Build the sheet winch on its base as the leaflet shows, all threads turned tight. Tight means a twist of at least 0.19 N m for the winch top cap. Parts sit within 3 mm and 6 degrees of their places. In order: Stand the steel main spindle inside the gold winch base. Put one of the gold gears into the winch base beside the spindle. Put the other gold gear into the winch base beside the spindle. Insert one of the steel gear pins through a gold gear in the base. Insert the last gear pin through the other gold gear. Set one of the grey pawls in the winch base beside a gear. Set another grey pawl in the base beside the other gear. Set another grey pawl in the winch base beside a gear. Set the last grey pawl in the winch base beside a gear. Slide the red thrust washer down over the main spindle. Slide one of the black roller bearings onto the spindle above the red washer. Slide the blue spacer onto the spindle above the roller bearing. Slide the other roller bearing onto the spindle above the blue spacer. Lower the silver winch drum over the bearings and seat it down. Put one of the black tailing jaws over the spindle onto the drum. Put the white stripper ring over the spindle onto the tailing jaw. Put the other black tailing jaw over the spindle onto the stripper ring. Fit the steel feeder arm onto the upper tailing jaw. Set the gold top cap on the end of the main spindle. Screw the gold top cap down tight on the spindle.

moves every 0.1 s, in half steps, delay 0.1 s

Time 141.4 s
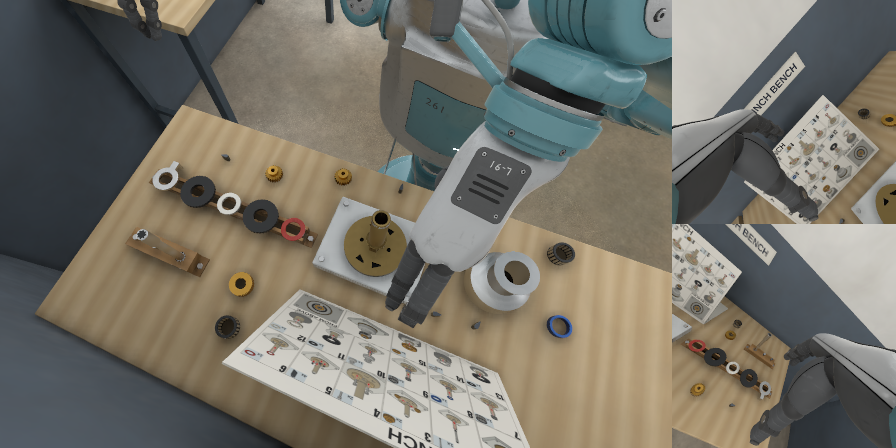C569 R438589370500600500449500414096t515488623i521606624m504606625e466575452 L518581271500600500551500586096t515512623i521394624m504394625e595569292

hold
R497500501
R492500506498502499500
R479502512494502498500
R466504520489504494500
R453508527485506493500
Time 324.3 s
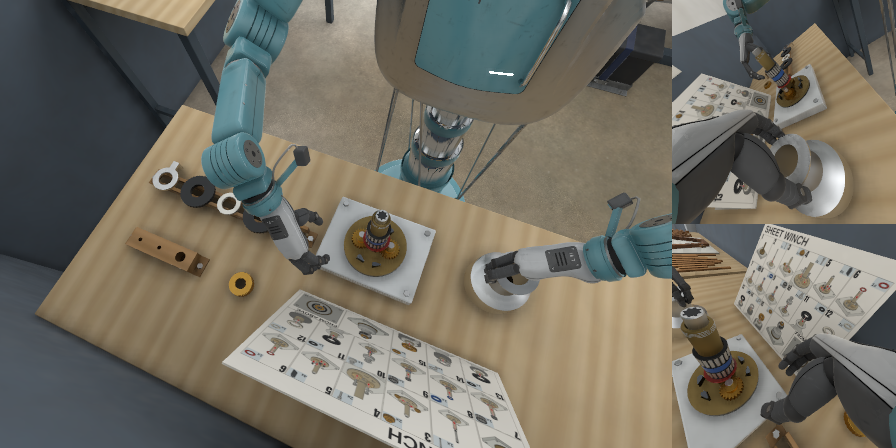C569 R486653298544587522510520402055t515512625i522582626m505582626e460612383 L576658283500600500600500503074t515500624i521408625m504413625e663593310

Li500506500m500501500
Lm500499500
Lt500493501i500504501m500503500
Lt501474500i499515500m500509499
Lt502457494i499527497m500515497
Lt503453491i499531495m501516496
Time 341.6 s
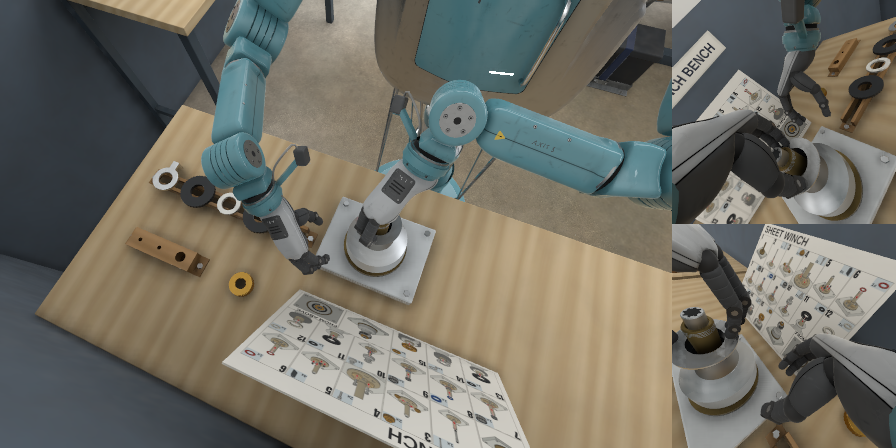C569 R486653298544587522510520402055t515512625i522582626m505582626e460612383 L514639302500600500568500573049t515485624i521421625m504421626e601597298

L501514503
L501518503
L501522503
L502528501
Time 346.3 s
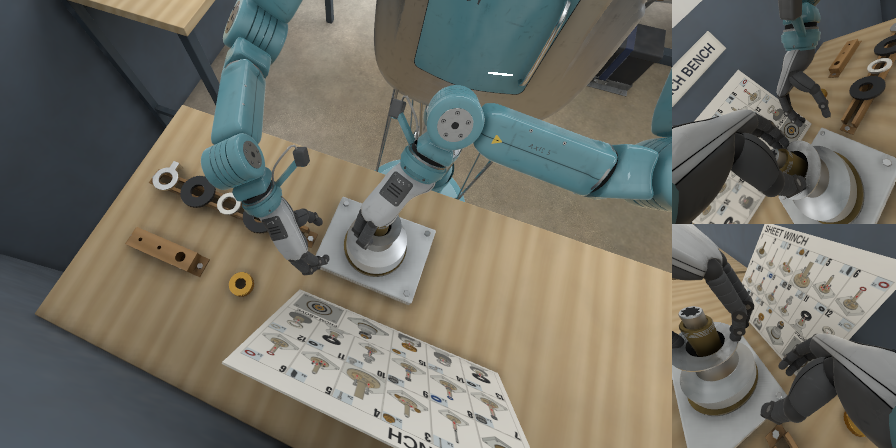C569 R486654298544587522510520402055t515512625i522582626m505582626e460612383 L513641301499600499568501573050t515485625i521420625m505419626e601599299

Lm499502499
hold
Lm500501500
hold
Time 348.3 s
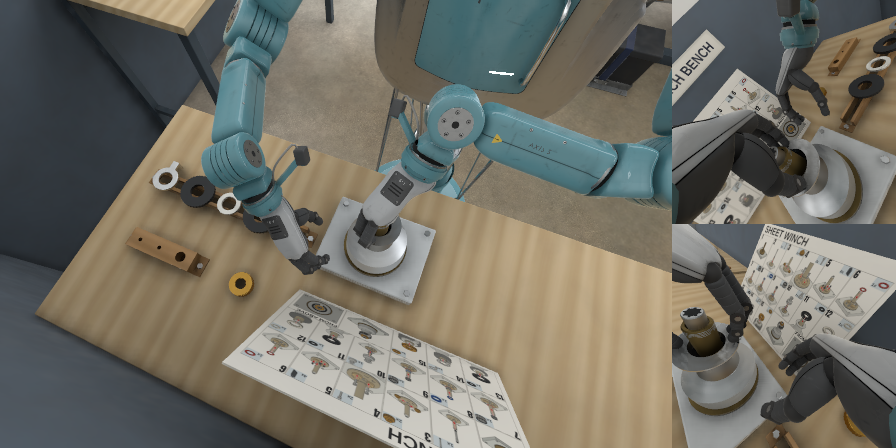C569 R486653298544587522510520402055t515512625i522582626m505582626e460612383 L513641302500600499568501573049t515485625i521421625m504422625e601599300

L502526501503500499500t500500499m500498501
L502530501
L503534503m501497501
L503534503501506496500m501497502
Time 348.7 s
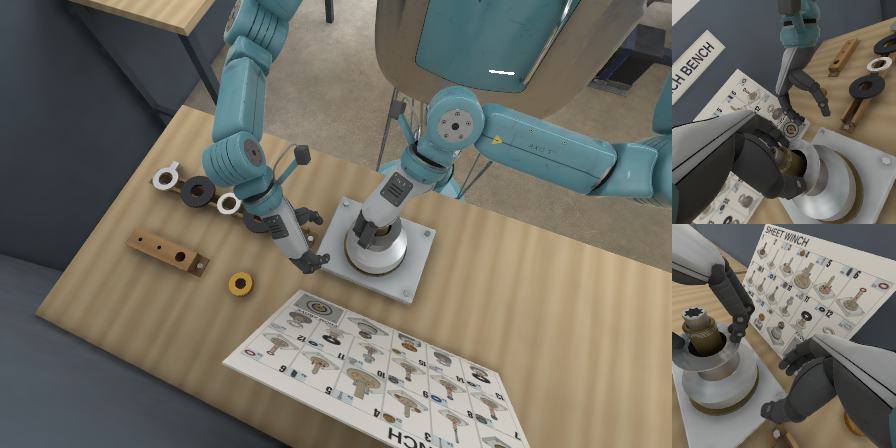C569 R486653298544587522510519402055t515512625i522582626m505582626e460612383 L513642302499600500568501573049t515486624i521421625m504423624e601599300

L503536503503514497500t500498500m501496502
L505538504503522497500t500498501i501500501
L506538502503524497500t500497501m501495503
L506536502501526496500t499497501i501500501m501495503
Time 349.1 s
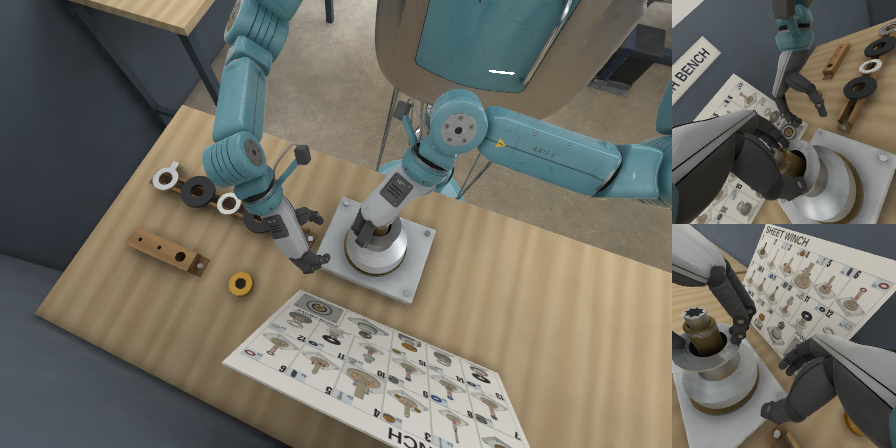C569 R487653298544587522510519402055t515512625i522582626m505582626e460612383 L513642302499600499574501567049t516487624i520421625m504423624e603599299

L506536502501526496500m501495503
L506536502503526499500m501494502
L506536500503524499500t497497500m501494502
L506536500503524499500
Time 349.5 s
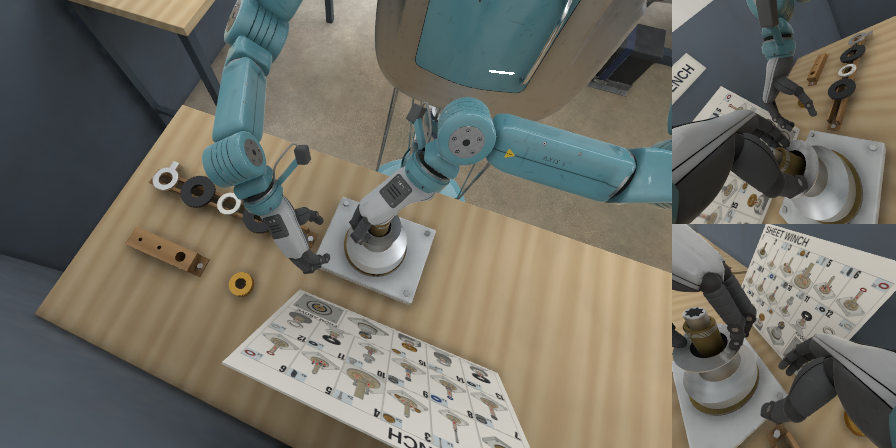C569 R487653298544587522510519402055t515512625i522582626m505582626e460612383 L513642302499600499584501555049t517486624i521421626m504423625e605597298

L507538498501526496500t497497500m500494502
L507538498501526496500t496497500m500493502
L508538496501524496500t497497500
L508538496501524498500t496497500i501501499
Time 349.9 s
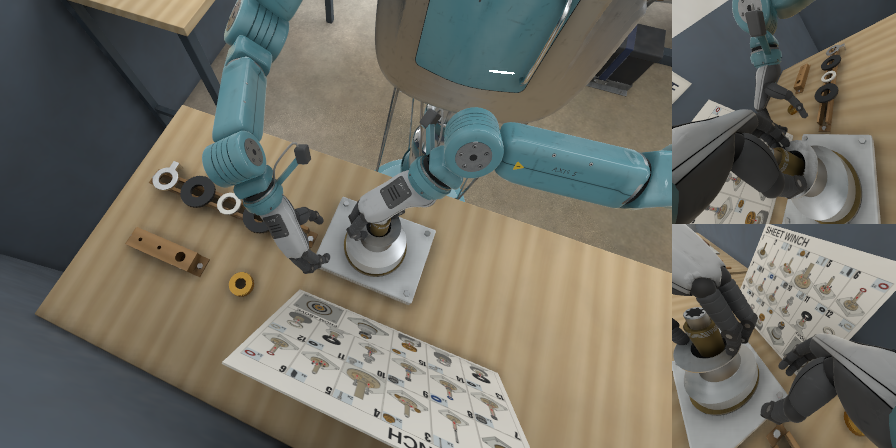C569 R487653299544587522510519402055t515512625i522582626m505582626e460612383 L513642302499600500593501537049t517486624i521421626m504422625e607595296

L507540498501526498500t495497500
L504538499501520496500t494498500
L505538497
L504538499503504499500t494499501i499499501m501493503
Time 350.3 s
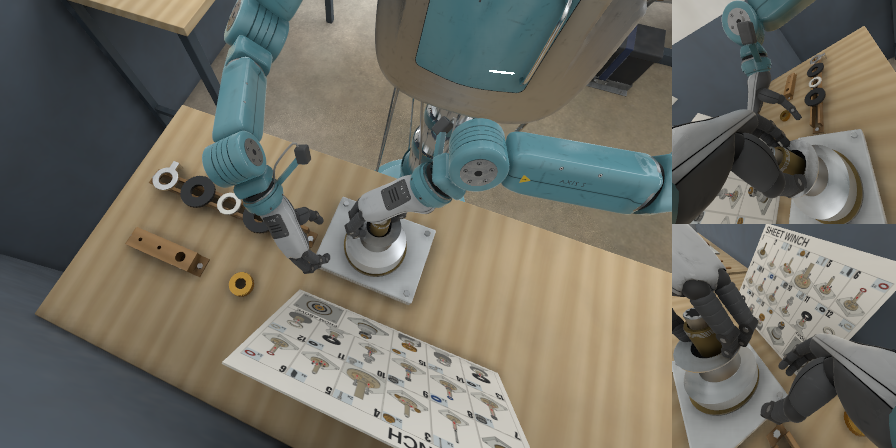C569 R487653299544587522510519402055t515512625i522582626m505582626e460612383 L513643302499600499597501522048t517484624i522422625m504422625e608593295

L506538500
Lt495499501
L506540500501502498500
Li500500499m502492502
hold
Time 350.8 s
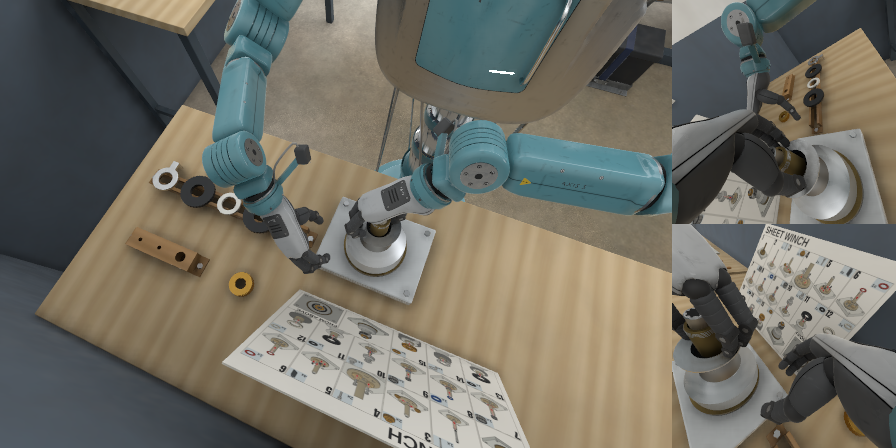C569 R487653299544587522510519402055t515512625i522582626m505582626e460612383 L513642302499600500598501521048t515484625i521421626m504422625e608592294

hold
L506540500503506499500t496500499
L506540502503516499500m501492502
L506540500501524498500t496501499m501492502
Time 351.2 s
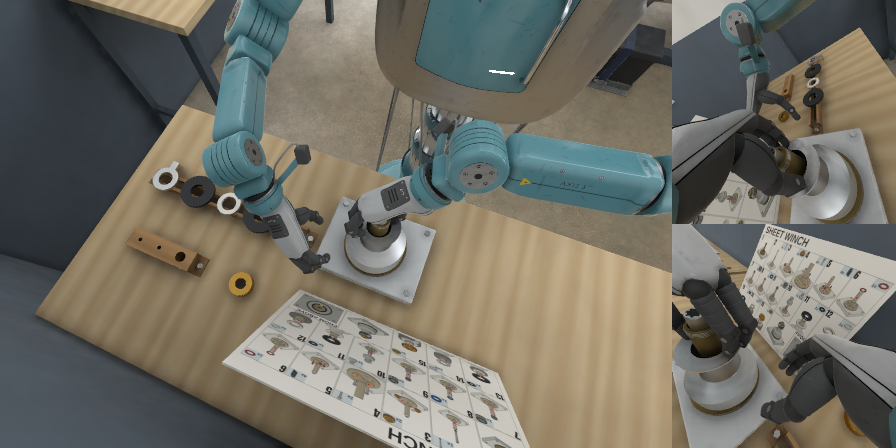C569 R487653298544587522510519402055t515512625i522582626m505582626e460612383 L513642302500600500598500521048t515484625i521421625m504422625e608592294

L506540500501526498500t496500500
L506540500503526499500t496500500
L508540501503526499500
L508540501501524498500m501495503
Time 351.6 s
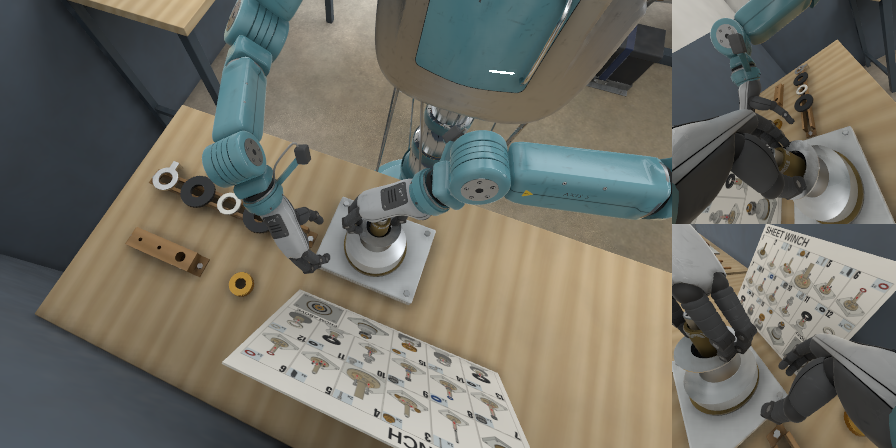C569 R487653299544587522510519402055t515512625i522582626m505582626e460612383 L513643302499600499600501506050t515485624i521421625m504420625e609590293

L508540501501524498500t498498500m500497501
L508540501503526497500t500492500i500505500m500502500
L508542501503526497500t501485498i500509499m500506499
L508542501501526498500t501480497i500512499m500508499
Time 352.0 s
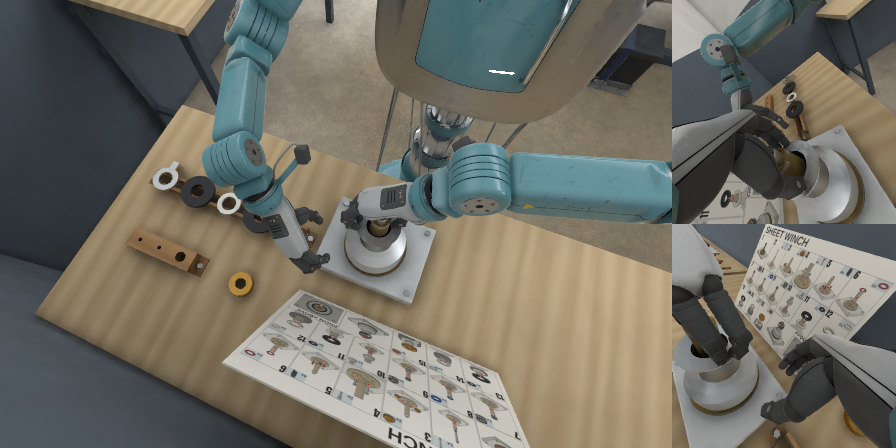C569 R486653298544587522510519402055t515512625i522582626m505582626e460612383 L513643303499600500599501487050t515485624i521422625m504418625e608588293

L508542501501526498500t500483498i500507499
L506540502503526499500t498491499i500501500
L505540504503526499500t498495501
L505540504502526501500t497498501i500498501m500500501
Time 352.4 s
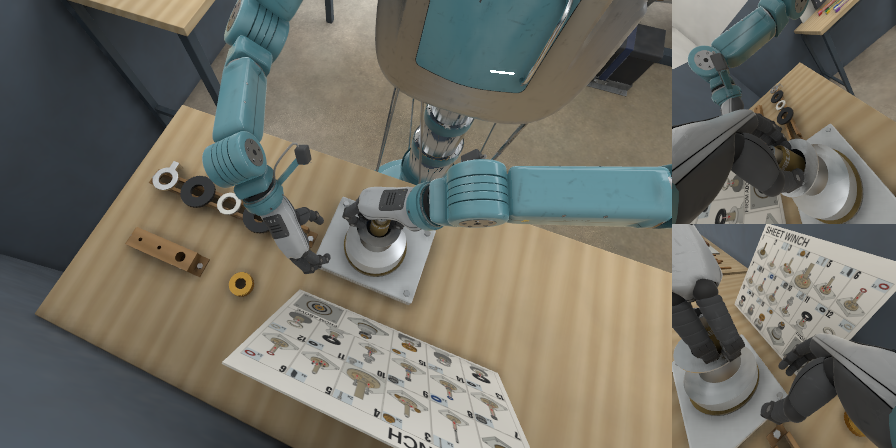C569 R487653298544587522510519402055t515512625i522582626m505582626e460612383 L513643302500600500595500470034t518477623i521431624m504425624e606587293

L506540502500526500500t497500501i500497501
L504540501501520498500t497501501i500496501
L504540501501512498500t496502501m500498501
Lt495503501i501496501
